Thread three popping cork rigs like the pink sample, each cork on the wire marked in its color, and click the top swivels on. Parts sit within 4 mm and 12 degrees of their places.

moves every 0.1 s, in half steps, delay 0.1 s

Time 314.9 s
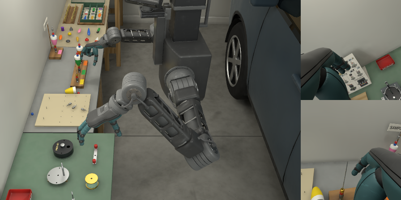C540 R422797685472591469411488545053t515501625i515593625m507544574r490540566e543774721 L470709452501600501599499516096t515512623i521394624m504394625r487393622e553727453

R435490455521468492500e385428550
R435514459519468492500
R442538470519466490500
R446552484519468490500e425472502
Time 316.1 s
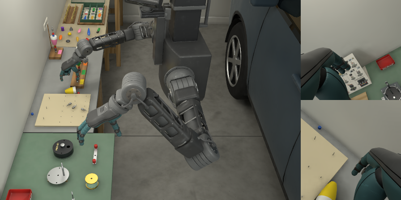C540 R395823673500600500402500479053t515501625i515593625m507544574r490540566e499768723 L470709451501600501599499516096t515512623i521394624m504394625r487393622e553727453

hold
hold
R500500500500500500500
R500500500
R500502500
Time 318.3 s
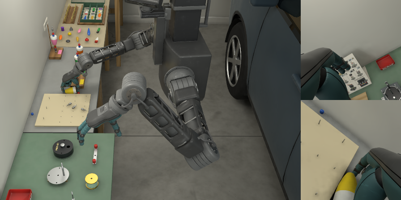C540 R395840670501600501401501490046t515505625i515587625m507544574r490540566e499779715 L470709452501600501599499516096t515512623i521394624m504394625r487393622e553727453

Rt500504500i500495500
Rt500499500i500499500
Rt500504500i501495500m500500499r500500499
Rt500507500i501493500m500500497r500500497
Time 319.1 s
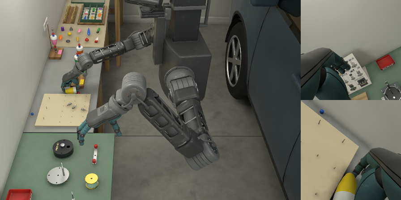C540 R395840670501600501401501490041t515507625i515583625m507544570r490540562e499779715 L470709452501600501599499516096t515512623i521394624m504394625r487393622e553727453

Rm500500497r500500497
R500494500
R498484498500496500500m500500497r500501498
R497458494500486500500
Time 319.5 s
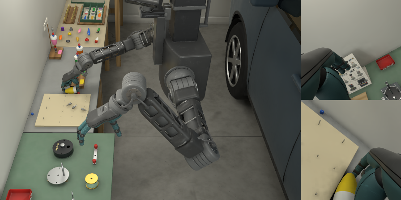C540 R395840669501600501401501489041t515508625i515583625m507544567r490540559e499779715 L470709451501600501599499516096t515512623i521394624m504394625r487393622e553727453

R497438486500476500500
R500438465498468500500m500501499r500501499
R502454447498466500500
R503478430500466500500
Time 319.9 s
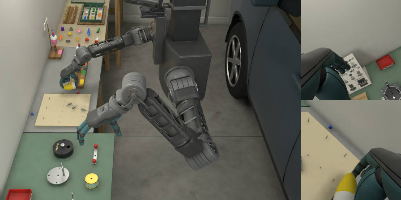C540 R395828665500600500404500472041t515508625i515583625m507544565r490542558e497774718 L470709452500600501599499516096t515512623i521394624m504394625r487393622e553727453

R501502429500468500500
R501532439500468500500
R500552457498468500500
R502548477498476500500
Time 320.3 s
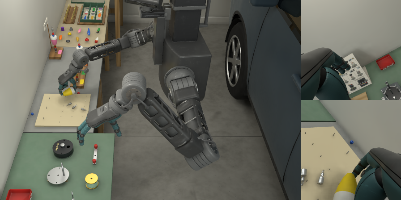C540 R396831651500600501413501450041t515508625i515583625m507545564r490542557e492776713 L470709451501600501599499516096t515512623i521394624m504394625r487393622e553727453

R501532492500486500500
R500518498500494500500
R500512500500496500500
R500506500
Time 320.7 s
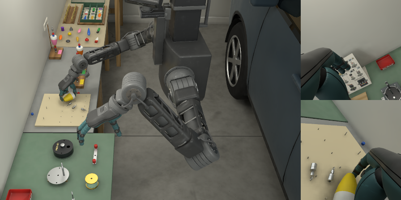C540 R396837649500600500419500442041t515508625i515583625m507545564r490542557e491778711 L470709452501600501599499516096t515512623i521394624m504394625r487393622e553727453

hold
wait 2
Rt501504500i500496500
Rt500501500i500499500
Rt500498500i500502500
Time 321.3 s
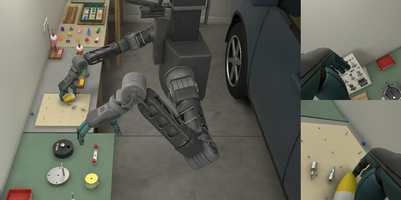C540 R396838649500600500419500441042t515507625i515583625m507545564r490542557e491778711 L470709452501600501599499516096t515512623i521394624m504394625r487393622e553727453

Rt499496500i500504500
Rt500491500i500511500m500499502r500499502
Rt500493500m500499505r500499505
Rt500497500i500506500m500499507r500499506
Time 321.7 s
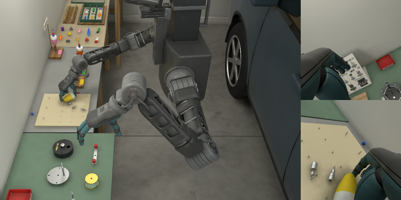C540 R396838649500600500419500441049t515503625i515589626m507545565r490542558e491778711 L470709452501600501599499516096t515512623i521394624m504394625r487393622e553727453

Ri500501500m500500506r500499505
Rm500500504r500499503
Rr500500502
Rm500500502
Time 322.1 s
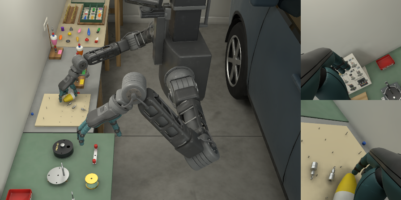C540 R396838649500600500419500441055t515499625i515595626m507544573r490540565e491778711 L470709452501600501599499516096t515512623i521394624m504394625r487393622e553727453

Rr500500501
R500492500
R500480500
R500464500
R500452502
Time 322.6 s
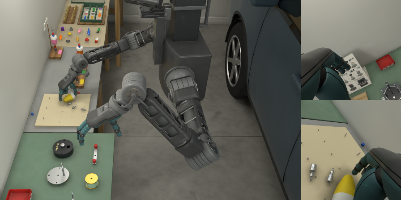C540 R396835649500600500419500441055t515499625i515595626m507544574r490540566e491777711 L470709451501600501599499516096t515512623i521394624m504394625r487393622e553727453

R500458502
R500478500
hold
hold
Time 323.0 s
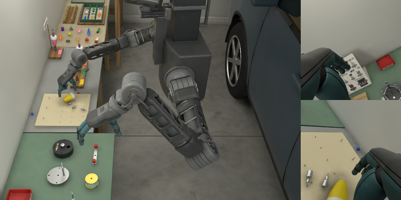C540 R396828650500600500419500441055t515499625i515595626m507544574r490540566e490775713 L470709452500600501599499516096t515512623i521394624m504394625r487393622e553727453

hold
R498496500500502500500t500511500i500489500
R498492500500504500500
R498488498500510500500t500509500i500491500
R498488500500516500500i501498500m500500499r500500499
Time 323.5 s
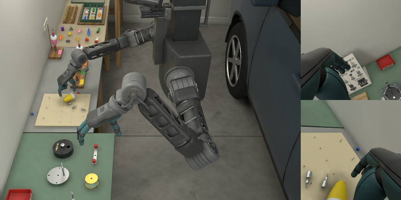C540 R395828649500600500418500442042t515507625i515586626m507544574r490540566e490775713 L470709452501600501599499516096t515512623i521394624m504394625r487393622e553727453

R498484500500526500500i500498500m499500500r500500501
R496480501500534500500t500501500i500497500m500500499r500501500
R496478503500536500500i500499500m500500501r500500501
R497478505500538500500t500503500i500496500m500500499r500500499
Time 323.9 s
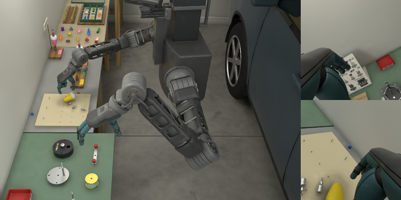C540 R395824650500600500410500457037t515511625i515582626m506544574r490540566e491776712 L470709452501600501599499516096t515512623i521394624m504394625r487393622e553727453

R501480508500538500500t500500499i500501500m500500501r500499500
R506482511500538500500
R509488515502538500500t500499500
R511494516502536500500r500501500
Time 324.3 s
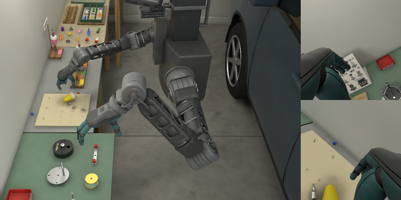C540 R395820651500600500401500483036t515512624i515582626m506544575r490540566e491778711 L470709451500600501599499516096t515512623i521394624m504394625r487393622e553727453

R515500516500536500500
R517504515500538500500e507508495
R518508511500538500500
R516512509502538500500
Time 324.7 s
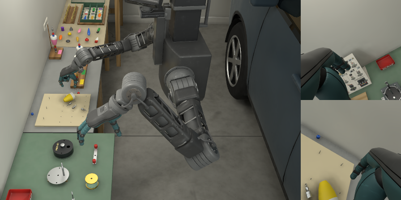C540 R398819655500600500401500511037t515511624i515582626m506544575r490541566e493780710 L470709452501600501599499516096t515512623i521394624m504394625r487393622e553727453

R516516507502538498500
R515518503500536498500
R514520501500536500500
R513520502502538500500
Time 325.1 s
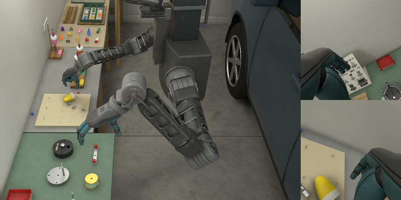C540 R401822656500600500407501537037t515511624i515582626m506544575r490541566e494784706 L470709451501600501599499516096t515512623i521394624m504394625r487393622e553727453

R510522500502538500500
R506522499500536500500
R504520497500530500500
R500516498500524500500
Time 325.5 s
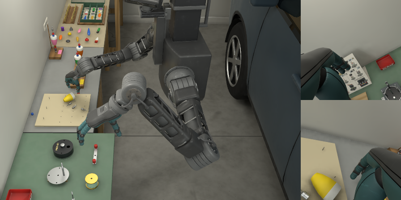C540 R403827656500600500420500560037t515511624i515582626m506544575r490541566e494789699 L470709451501600501599499516096t515512623i521394624m504394625r487393622e553727453

R497514496500516500500
R497514496500510500500
hold
hold
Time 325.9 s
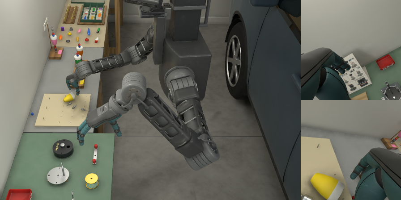C540 R403830656500600500429500570037t515511624i515582626m506544575r490541566e493792695 L470709452501600501599499516096t515512623i521394624m504394625r487393622e553727453

R498500500
hold
R500502498
R495504493
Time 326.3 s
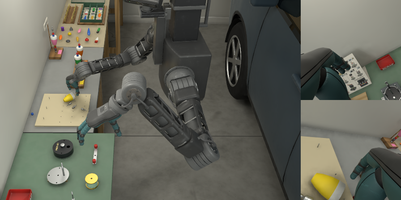C540 R403830656500600500429500571037t515511624i515582626m506544575r490541566e493792694 L470709452501600501599499516096t515512623i521394624m504394625r487393622e553727453

R488510488502502500500
R478520480
R475528476
R482528481500502500500
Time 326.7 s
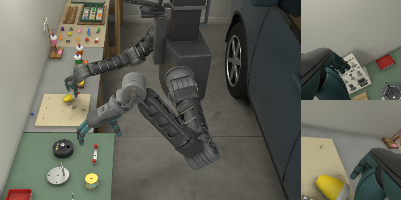C540 R400832653500600500430500571037t515511624i515582626m506544575r490541566e491793691 L470709452501600501599499516096t515512623i521394624m504394625r487393622e553727453

R492522491
R498516498e496498501
R500510500
hold
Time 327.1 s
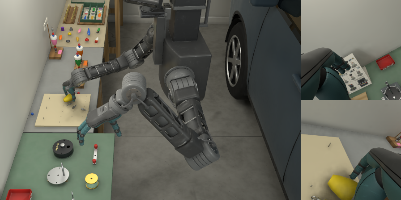C540 R398837651500600500431500572037t515511624i515582626m506544575r490541566e489793688 L470709451501600501599499516096t515512623i521394624m504394625r487393622e553727453

hold
hold
R500500500t500505500i500496500
hold
Ri500495500
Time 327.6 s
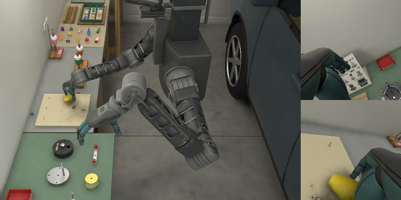C540 R398838651500600500431500572033t515514625i515580626m506544575r490541566e489793688 L470709452501600501599499516096t515512623i521394624m504394625r487393622e553727453

Rt500504500i500495500
Rt500504500i500494500
Rt500504500i500494500
Rt500504500i500494500
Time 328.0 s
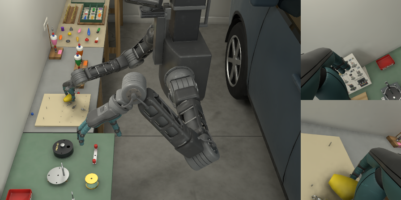C540 R398838651500600500431500572025t515519625i515574626m506544575r490541566e489793688 L470709452501600501599499516096t515512623i521394624m504394625r487393622e553727453

Rt500504500i500493500
Rt500505500i500493500
Rt500504499i500495499m500500499
Rt501507498i501492497m500500497r500500497
hold
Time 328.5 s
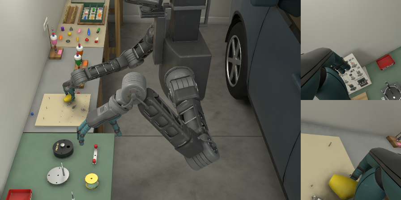C540 R398838651500600500431500572021t515521625i515570626m506544575r490541566e489793688 L470709452500600501599499516096t515512623i521394624m504394625r487393622e553727453

Rt501510498i501491498m500500497r500500497
Rm500500497r500500497
hold
Rt500509499m500500497r500500497
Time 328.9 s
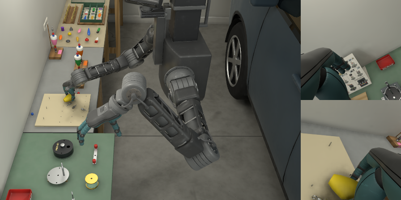C540 R398838651500600500431500572021t515521624i515569625m506544571r490541562e489793688 L470709452501600501599499516096t515512623i521394624m504394625r487393622e553727453

hold
R500496502m500500497r500501498
R501490504
R503480506504496501500m500500497r500501498
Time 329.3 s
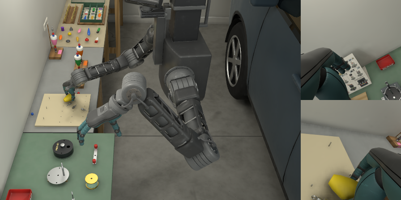C540 R398837651500600500431500572021t515521624i515569625m507544567r490541559e489793688 L470709451501600501599499516096t515512623i521394624m504394625r487393622e553727453

R503474508509492502500
R508470511515486503500
R510468512521480506500
R513468514528476507500
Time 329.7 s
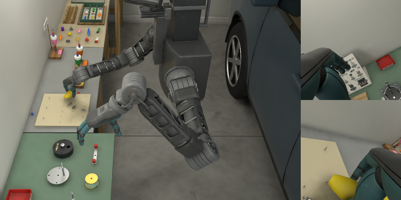C540 R399832653498600508426493566021t515521624i515569625m507544565r490542557e489792691 L470709451500600501599499516096t515512623i521394624m504394625r487393622e553727453

R513468514530474507500
R515470516528474507500
R517472517528474507500
R518474519528474507500
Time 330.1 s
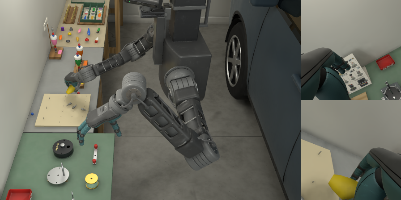C540 R402825657489596527416476549021t515521624i515569625m507544564r490542557e490788698 L470709451500600501599499516096t515512623i521394624m504394625r487393622e553727453

R516474519528474507500
R516474519528474507500
R516474521528474507500
R516474521528474509500
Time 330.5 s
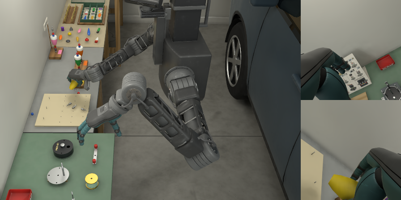C540 R405819661477587543410464526021t515521624i515569625m507544564r490542557e493783707 L470709452500600501599499516096t515512623i521394624m504394625r487393622e553727453

R517476523530474509500e512460544
R517476523530474507500
R515476526528474507500
R515478524528474507500
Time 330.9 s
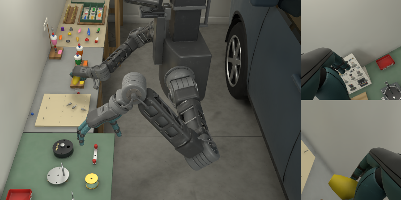C540 R407813667463575555410456500021t515521624i515569625m507544564r490542557e496775716 L470709452500600501599499516096t515512623i521394624m504394625r487393622e553727453

R513478524528474507500
R513476526528474507500
R513474526528474507500
R513474526528474507500
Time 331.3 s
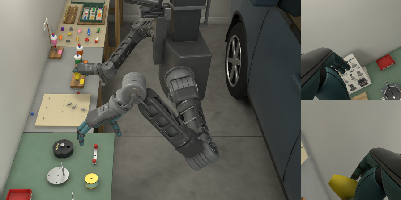C540 R410808672448561560415454474021t515521624i515569625m507544564r490542557e500765725 L470709451500600501599499516096t515512623i521394624m504394625r487393622e553727453

R511476526528474507500
R509476527528474509500
R509474527528474509500
R509474527528474507500
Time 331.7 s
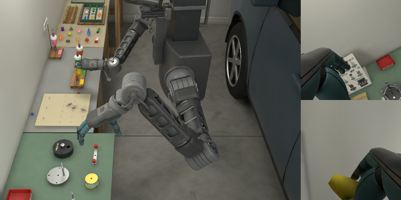C540 R411802678434545560425457450021t515521624i515569625m507544564r490542557e504752731 L470709452500600501599499516096t515512623i521394624m504394625r487393622e553727453

R509474527528474507500
R509474527528476507500
R509474527528474507500
R507472527528474509500
